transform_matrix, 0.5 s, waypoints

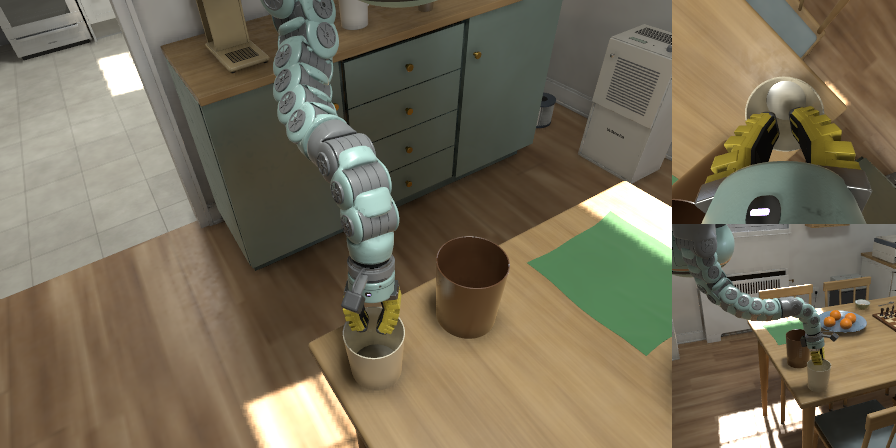R 342 413 886, 14 19 -97, 78 -62 0, 15. Camera 556 816 1522, -29 -68 -68, -87 47 -10
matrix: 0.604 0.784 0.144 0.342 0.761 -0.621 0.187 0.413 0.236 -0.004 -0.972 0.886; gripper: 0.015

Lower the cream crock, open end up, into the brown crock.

matrix: 0.602 0.784 0.148 0.342 0.761 -0.620 0.191 0.413 0.242 -0.003 -0.970 0.856; gripper: 0.055
